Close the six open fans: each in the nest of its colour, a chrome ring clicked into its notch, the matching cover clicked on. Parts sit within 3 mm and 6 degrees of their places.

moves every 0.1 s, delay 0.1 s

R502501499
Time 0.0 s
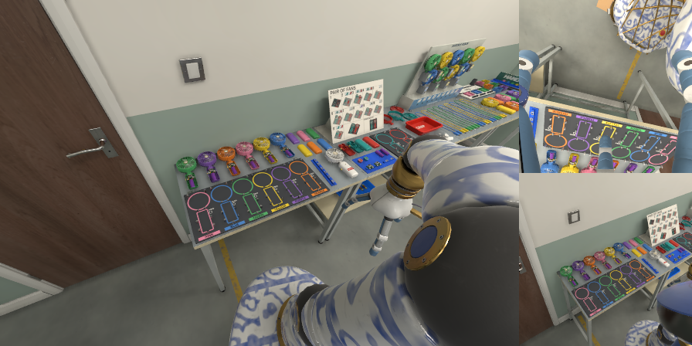C546 R577625320500600500402500479142t500418647i571541647m429541647e539535256

hold
hold
hold
hold
hold
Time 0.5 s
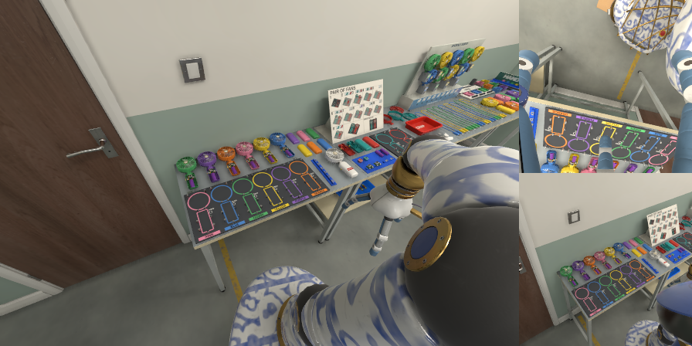C546 R577625320500600499402500479142t500418647i571541647m429541647e539535256

hold
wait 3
B502500501
B508500505
B517500510
B526500515
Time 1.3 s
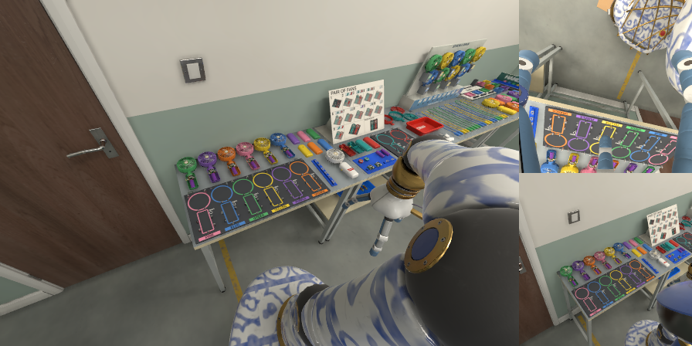C546 R577625320500600500402500479142t500418647i571541647m429541647e539535256

B532501519
B538501522
B542502524
B546501526
B547502528
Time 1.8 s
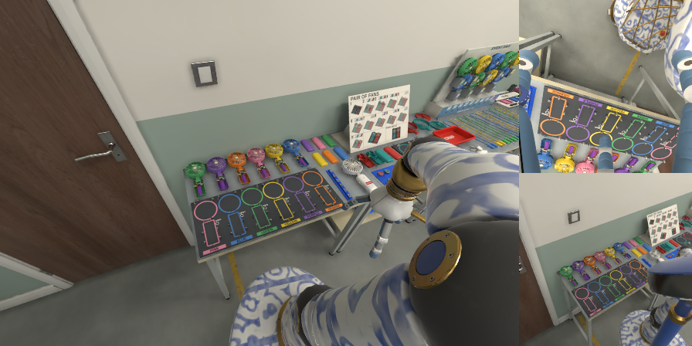C547 R574627316499600498402499479142t500418647i571541647m429541647e533536246

R498499496 B546503528
B544502526
B541501523
B536501521
B529500517
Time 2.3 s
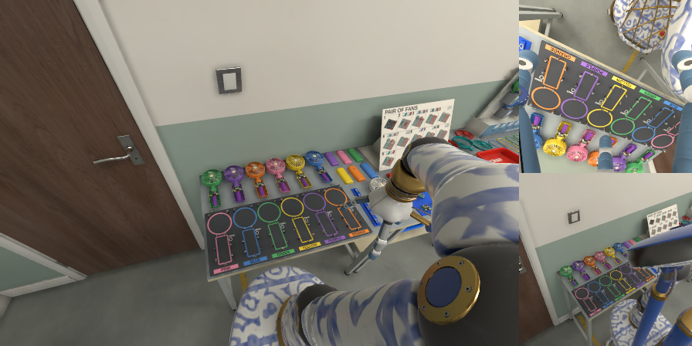C547 R574625316500600500402500479142t500418647i571541647m429541647e535536245

B521500513
B514500508
hold
hold
hold
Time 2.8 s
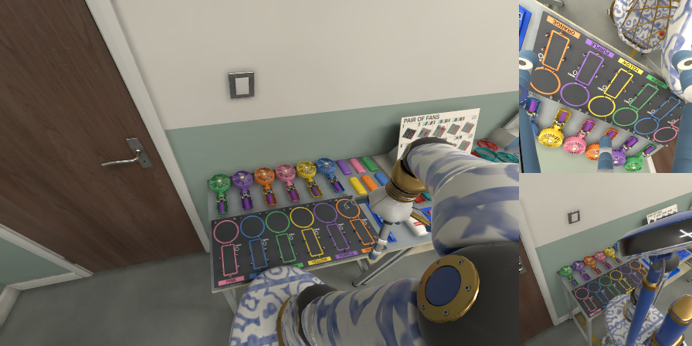C547 R574626316500600499402500479142t500418647i571541647m429541647e535536245

hold
hold
R494503502
R487505507
R478508515500502500500
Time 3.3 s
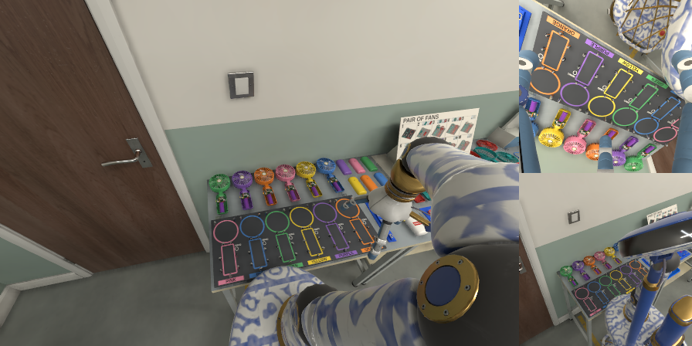C547 R573626316500600499402500479142t500418647i571541647m429541647e535536246

R470510520500506500500t500503500i498499500m502499500
R463512524501510500500t500508500i493496500m507496500
R459513527501512500500t500512500i490494500m510494500
R459513528501514501500t500511500i490495500m509495500
R458514528501516501500t500508500i491495500m509495500
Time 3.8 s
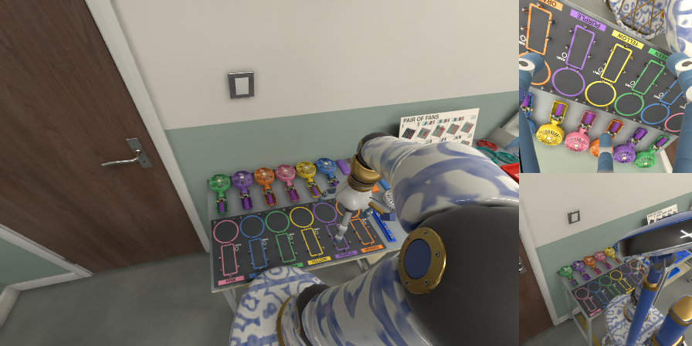C547 R556631328501600499400501492133t500426647i564537647m436537647e534535253

R458514528501517501500t500506500i492495500m508495500
R458514528501517501500t500505500i497498500m503498500
R458514528501517501500t500505500i497498500m503498500
R459513527501518501500t500500501i493496500m507496500
R460513526501518501500t500517500i471483497m529484497
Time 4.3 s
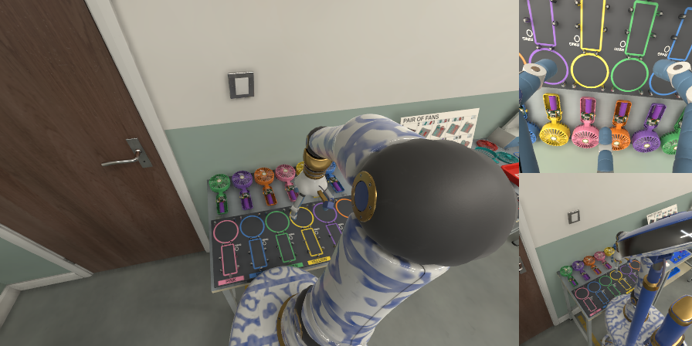C547 R535638342501600499402501520111t500436647i555532647m445532647e531535269

R460513527501518501500t500500499i500500499m501500500
R461513527502518501500t500500499
R461513527502518500500i515509500m485508500
R461512526501518500500
R461512526501518501500
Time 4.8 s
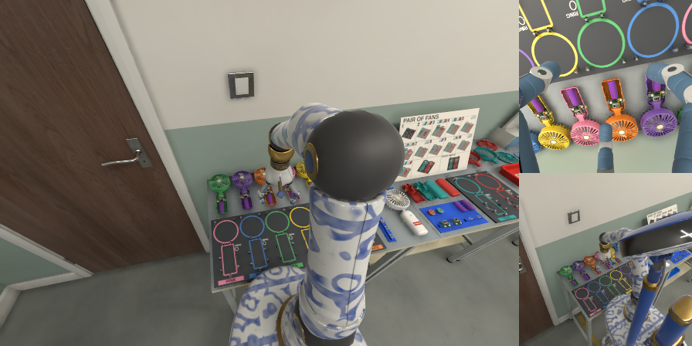C547 R511646358501600499416501554102t500439647i551529647m450529647e523539286

R462513526501517501500
R461513527501517501500
R459513528502518501500
R459513528502518500500
R459513528501518500500
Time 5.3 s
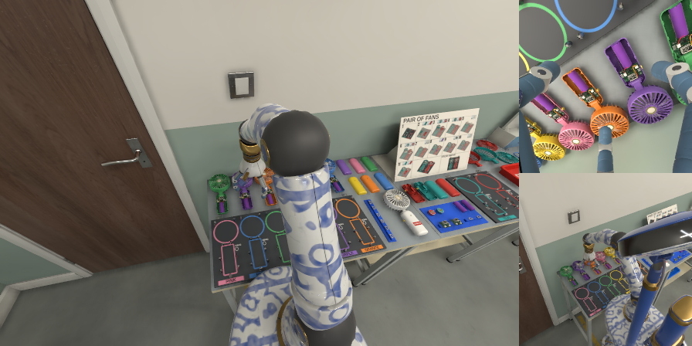C547 R491652371500600499436501577106t500439647i553531646m447530647e510548301

R459514528501517501500
R459514529502516501500
R459513528502515501500
R461512525502513500500
R466512522501511500500
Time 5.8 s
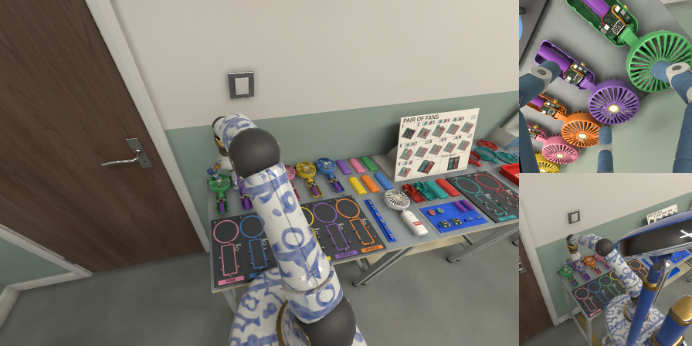C547 R466660389500600499466501594106t500439647i553531646m447530647e495565315

R475509516501508501500
R485506509501505501500
R494502503
hold
hold
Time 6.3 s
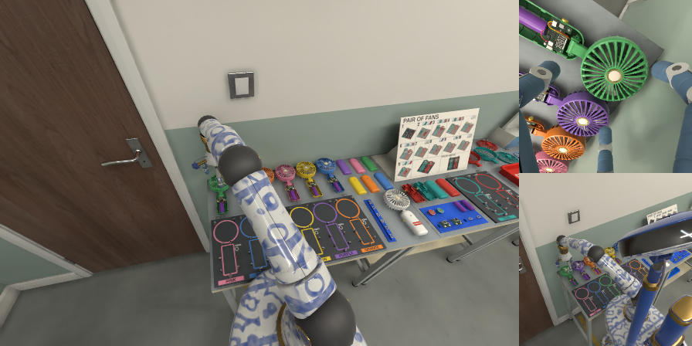C547 R454664396501600499479501598106t500439647i553531646m447530647e489579322

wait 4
R502501497
hold
hold
hold
R498507498
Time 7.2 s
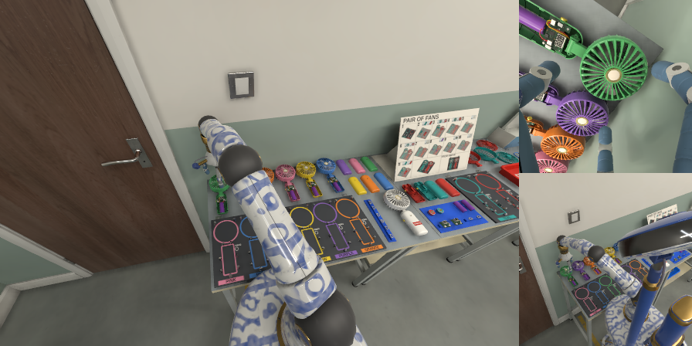C547 R454664397500600499479501598106t500439647i553531646m447530647e489579322

R496514499501500500500
R495520500
R495523500
R497520499
R500515497
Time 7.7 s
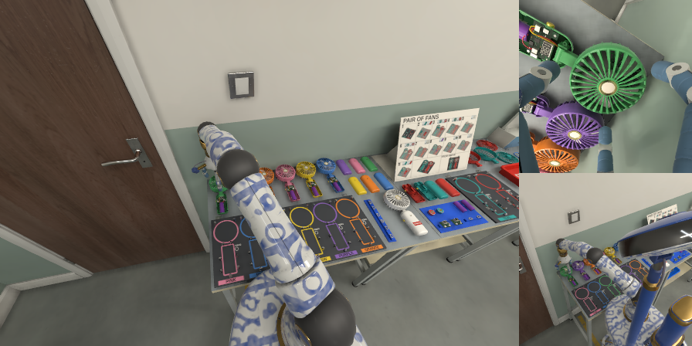C547 R451672398500600500479500598106t500439647i553531646m447530647e487584324

R501508497
hold
hold
Rt500504500i497498500m503499500
Rt500506500i495497500m504498500
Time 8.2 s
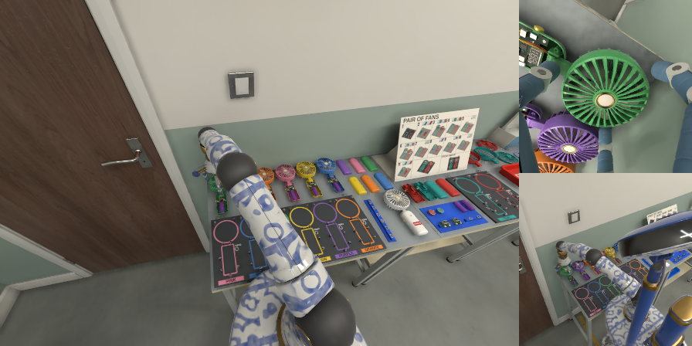C547 R451676398500600500479500598106t500439647i553531646m447530647e486586325

Rm504498500
Ri495497500m504497500
Ri495497500m504497500
Rm504497500
Rt500502500i499500500m501500500
Rt500499500i499499500m501500500
Rt500506500i490495500m510495500
Rt500512499i481489498m519490498
Rt500518498i476486496m524487496
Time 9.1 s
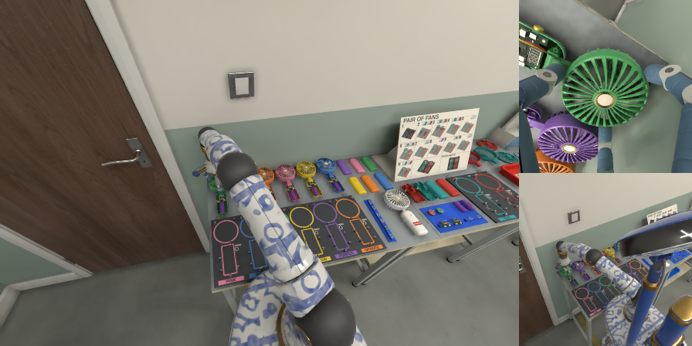C547 R451676398500600500479500598092t500445647i546526647m453527647e486586324

Rm523487496
hold
hold
R502493497
R502485497i477488496
R504473495
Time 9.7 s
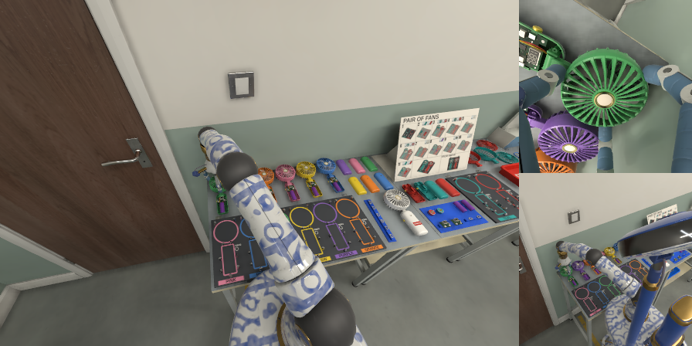C547 R451675398500600500479500598090t500446647i545525647m454526646e487585324

R508465492
R521468483e507482493
R534477475e511472487
R541487469
R544496466
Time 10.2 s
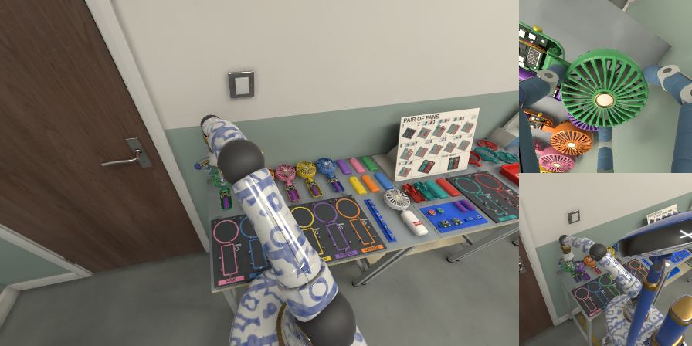C547 R457661393500600501479500598090t500446647i545525647m454526646e491570316

R544500466
R544500466499501500500
R544500466
R544501466
R544500465
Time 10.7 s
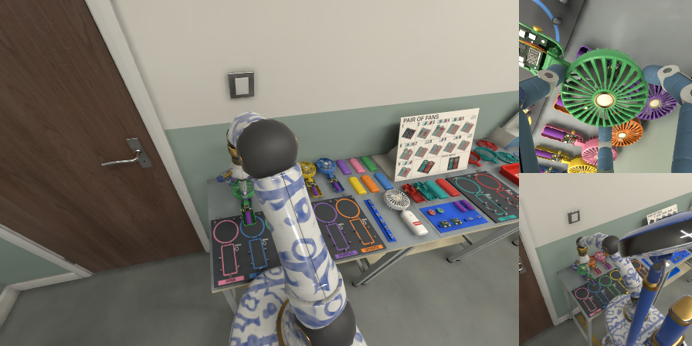C547 R483659375499600501479499598090t500446647i545525647m454526646e503552303

R544500466
R544500466
R543502467
R539507469
R533513474
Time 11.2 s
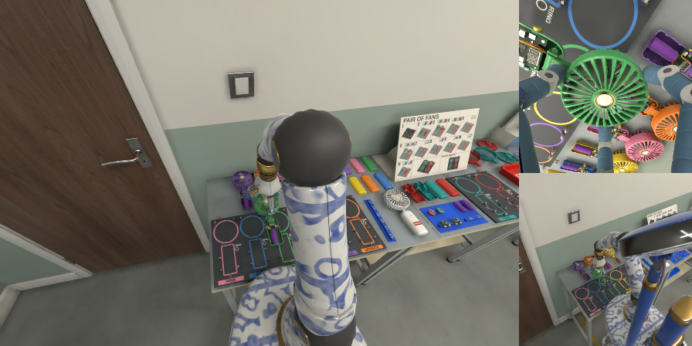C547 R506660357499600501479499598090t500446647i545525647m454526646e516542291

R520516484
R508515494
R501510498
hold
hold
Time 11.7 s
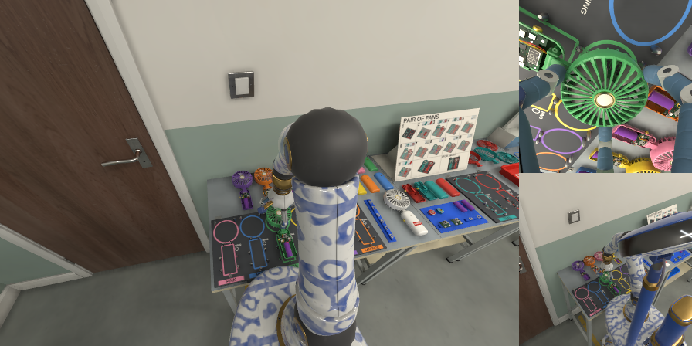C547 R516667350500600501479499598090t500446647i545525647m454526646e519541291

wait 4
R500500498
hold
hold
hold
R500504500
R500509501499500501500
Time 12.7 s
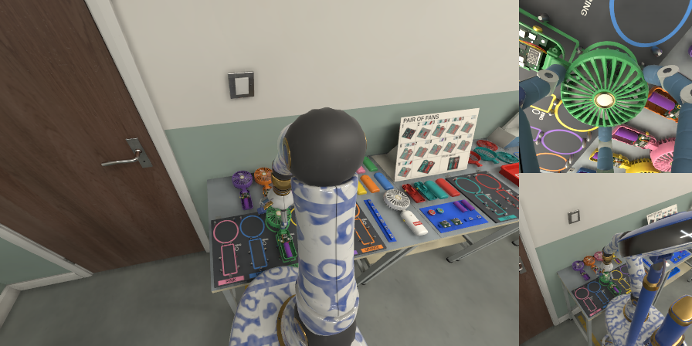C547 R515667350500600501479500598090t500446647i545525647m454526646e519542292

R501512501m522486497
R501513500
R500512499
R500510498t500512499i483491497m517490498
Rt500504500i494497500m506497500
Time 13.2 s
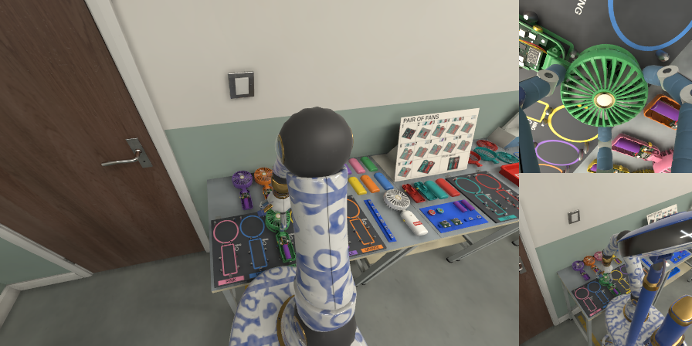C547 R515673351499600499479500598090t500446647i544526647m453526647e517544297

Rt500499500i501500500m500501500
Rt500499500i501500500m499501500
R501501499t500498500i502500500m499501500
Rt500498500i502501500m498501500
Rt500494500i506503500m496502500
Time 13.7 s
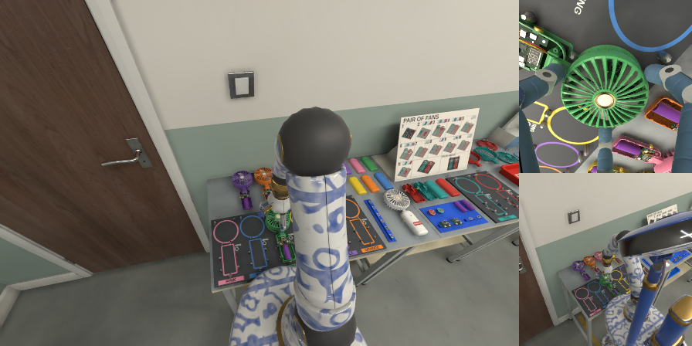C547 R516674351499600500479500598095t500444647i547527647m451528646e517545298

Rt500496500i506504500
Ri504503500
Rm499501500
hold
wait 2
R500494499
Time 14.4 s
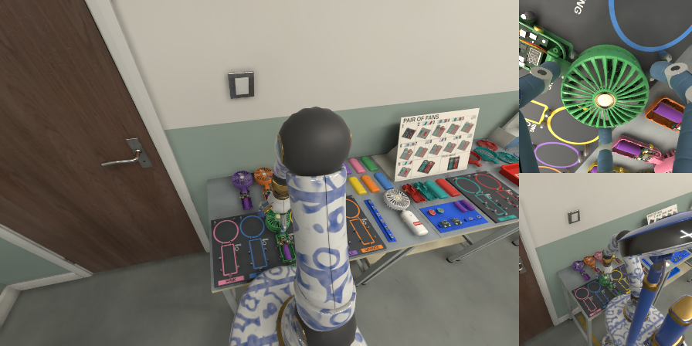C547 R516674351499600499479500598104t500440647i552530647m448530647e517545298

R498486501
R492481509
R485481520t500499500i501500500m499501500
R477487531
R471495538
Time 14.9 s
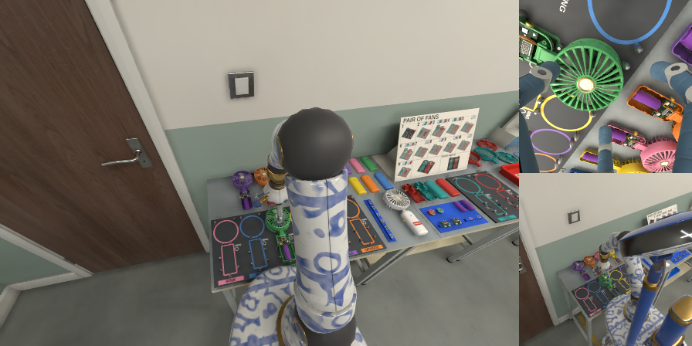C547 R510666357499600499479500598105t500439647i552530647m448530647e517544296

R470499540
R469500541501500500500
R469500540e475533535
R469501540e476536535
R469501541e480539536
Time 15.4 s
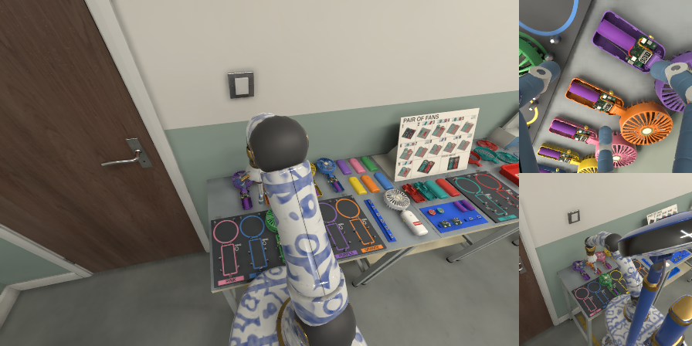C547 R493665380500600499480501598106t500439647i553530647m447530647e507554308

R470501539502500500500e483542536
R472501537
R475503532
R484506522501500500500
R492508511
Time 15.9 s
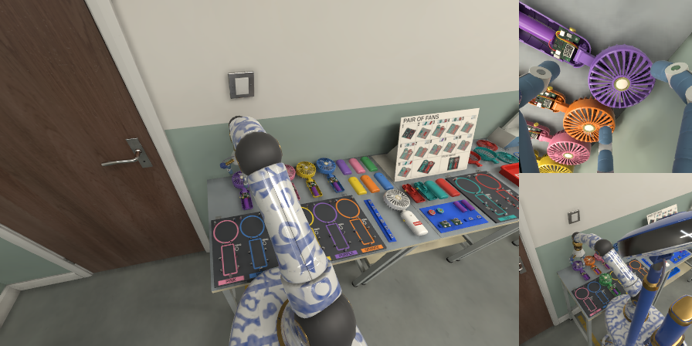C547 R478666400500600499480501598106t500439647i553530647m447530647e499570321

R497506502
hold
hold
hold
hold
R501504501
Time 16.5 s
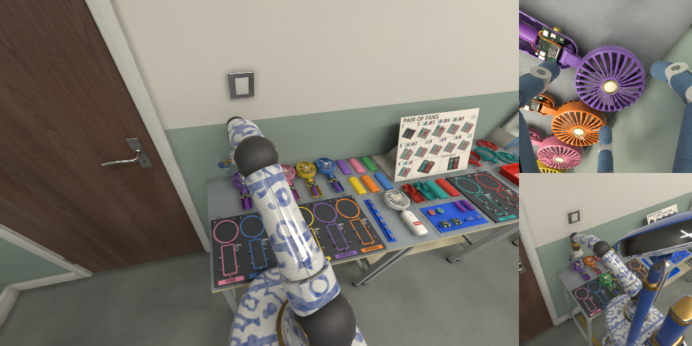C547 R477668402500600500480500598106t500439647i553530647m447530647e497574324

R500509503
R500514502500499500500
R500516500
R500514500
R501511499
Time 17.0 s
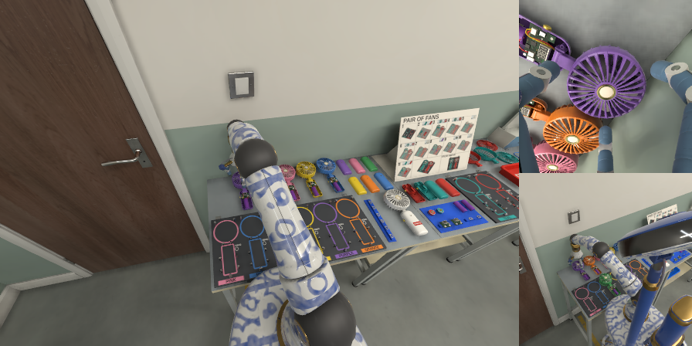C547 R477673403500600499479500598106t500439647i553530647m447530647e497578326

R501506498
hold
hold
Rt500506500i496498500m504497500
hold
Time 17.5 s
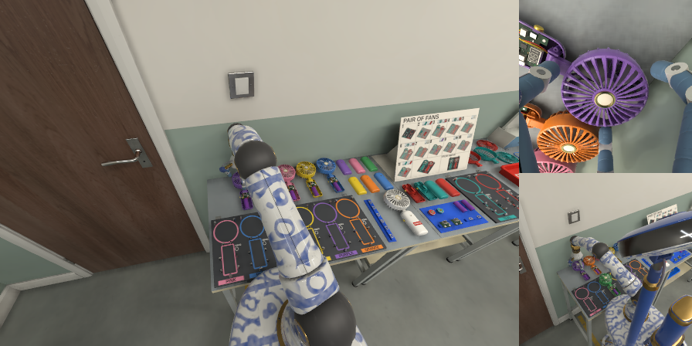C547 R477676404500600500479500598106t500439647i553530647m447530647e497580327

Rm504497500
Ri496498500m505498500
Ri496498500m505498500
Rt500501500i496498500m505498500
Rt500503500i496498500m499500500
Rt500502500i496498500m504497500
Rt500509500i487493499m513492499
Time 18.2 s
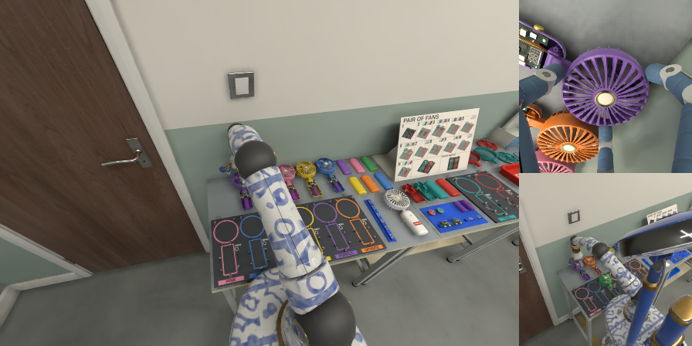C547 R477676404500600500479500598093t500445647i547527647m453527647e497580327

Rt500515499i480488497m523487497
Rt500517498i478487496m524487496
R501500497t500517498
hold
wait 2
R501493498
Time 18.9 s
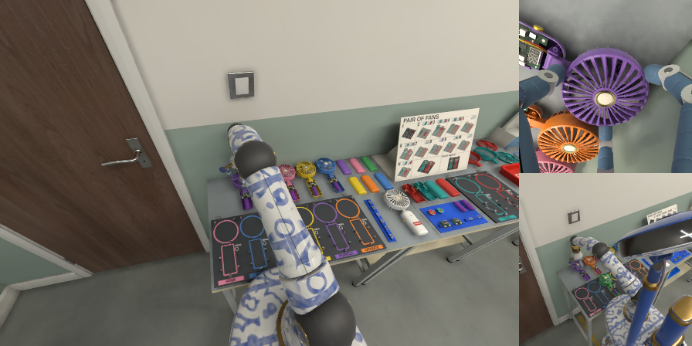C547 R477676403500600500479500598090t500446647i546526647m455526647e497580327

R501485498
R503474497
R507467495
R519467489
R533473482
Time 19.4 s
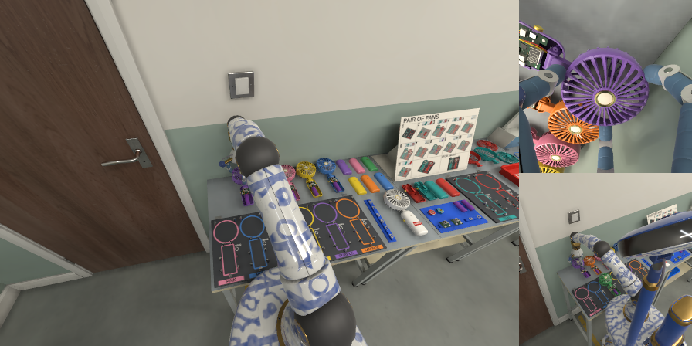C547 R478666403500600500479500598090t500446647i546526647m455526647e499574324

R543485478
R547495476
R548500476
R549500475
R548500475
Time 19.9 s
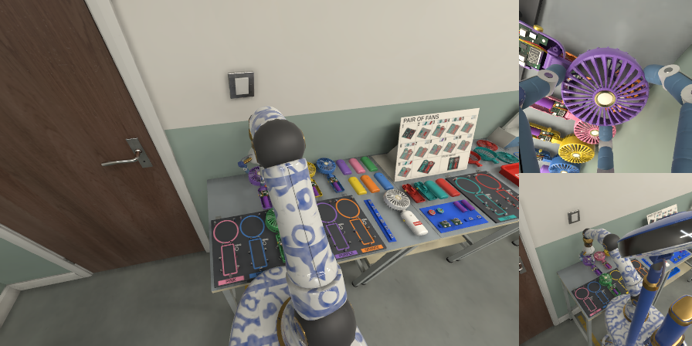C547 R500659393500600501478499598090t500446647i546526647m455526647e509558315

R548500475i478489496m522486496
R548500475
R547500476
R547500476
R547500475
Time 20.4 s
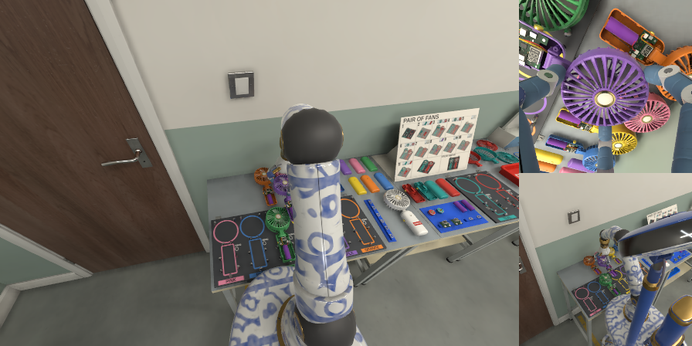C547 R526659380500600501479499598090t500446647i545526647m455526647e521550308

R548500475499501500500
R548500476
R548500476
R547501475e512504507
R542507478
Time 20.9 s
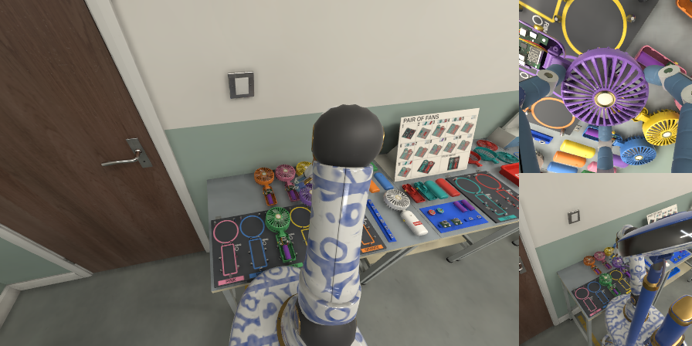C547 R551659368499600501479499598090t500446647i545526647m454526647e531546302

R534513483
R521516489
R508515495
R500510498i479487497
R499503499500500499500
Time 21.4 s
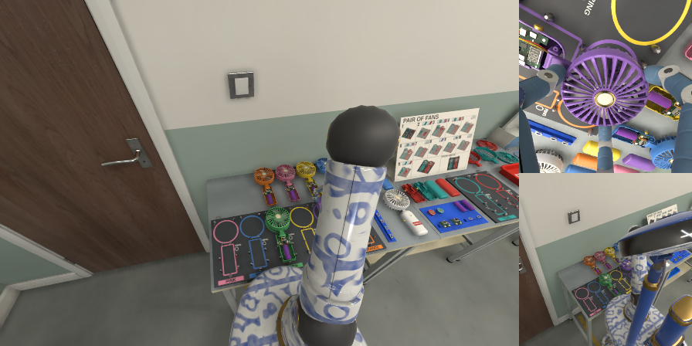C547 R566665361499600500479500598090t500446647i545526647m454526647e537547304

R500500498
hold
R500501499
R501505501
R501510503
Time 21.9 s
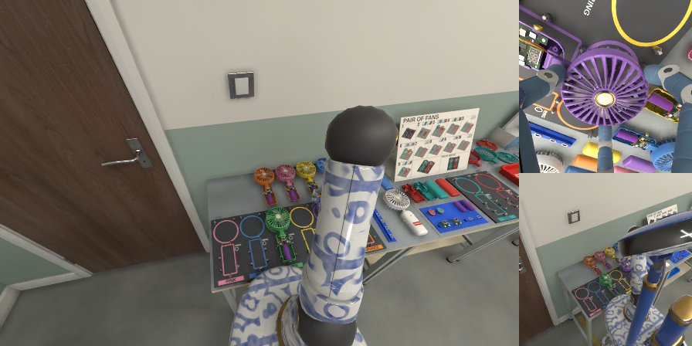C547 R566666361500600500479500598090t500446647i545526647m455526647e536547304

R501514503499500501500
R501515501
R501514499
R501511498t500513499i484491498m517490498
Rt500504500i494497500m506497500
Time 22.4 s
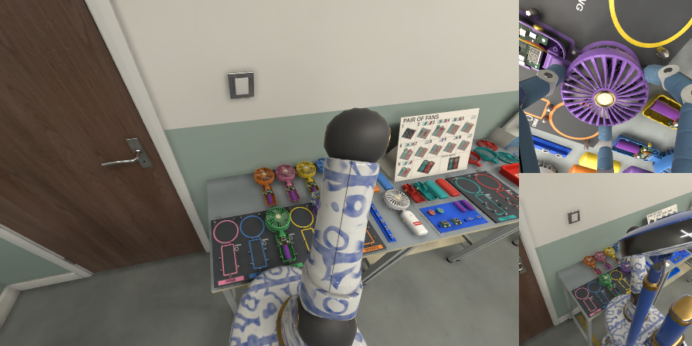C547 R566673362499600499479501598090t500446647i545526647m455526647e538551310

Rt500499500i501500500m499500500
Rt500499500i501501500m499501500
R500501499t500498500i501501500m498501500
Rt500498500i502501500m498501500
Rt500495500i505503500m495503500
hold
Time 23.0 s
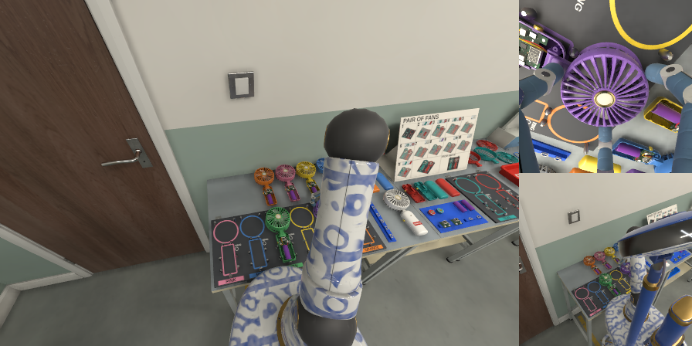C547 R566674363499600499479500598096t500443647i548527647m452527647e538552310

Rt500498500
hold
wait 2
R500494499
R498486500
R488481507
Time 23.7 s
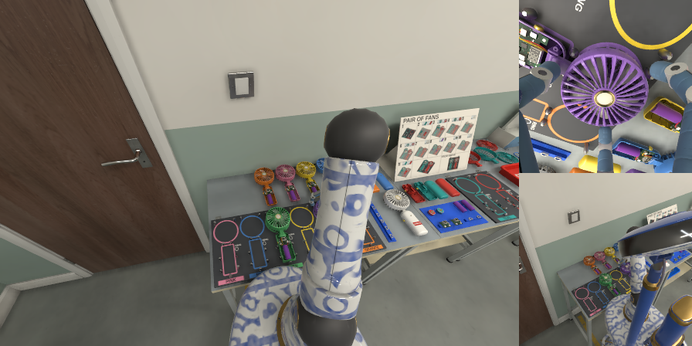C547 R566673362499600499479501598104t500440647i552530647m448530647e538551310

R476482516t500499500i501501500m499501500
R466488525
R460496529
R457500530501500500500
R457500530
